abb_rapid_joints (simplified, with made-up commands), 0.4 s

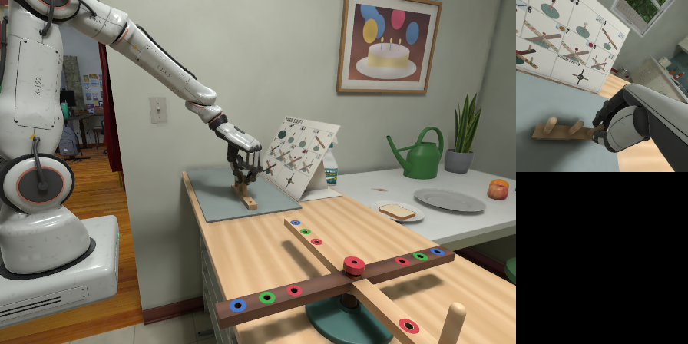R joints -25 6 118 -59 50 73, 585 135 92, 0 0 -100, 86 -50 0, 6, tips 21 49 177, 34 76 178, 9 77 178, -14 57 94, -30 55 85. Torso joints 471. Base. Camera 247 -666 367, 42 86 -28, 90 -43 1
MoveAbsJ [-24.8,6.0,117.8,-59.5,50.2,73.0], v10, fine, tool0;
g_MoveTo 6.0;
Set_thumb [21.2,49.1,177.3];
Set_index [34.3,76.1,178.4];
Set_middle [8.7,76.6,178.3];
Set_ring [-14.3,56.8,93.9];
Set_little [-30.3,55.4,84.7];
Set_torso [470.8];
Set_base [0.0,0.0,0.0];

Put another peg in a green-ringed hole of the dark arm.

MoveAbsJ [-24.7,5.8,117.7,-59.3,50.5,72.5], v10, fine, tool0;
g_MoveTo 0.0;
Set_thumb [23.3,66.2,172.0];
Set_index [32.1,70.1,176.1];
Set_middle [8.3,71.0,175.1];
Set_ring [-14.3,57.2,88.3];
Set_little [-29.4,56.9,79.2];
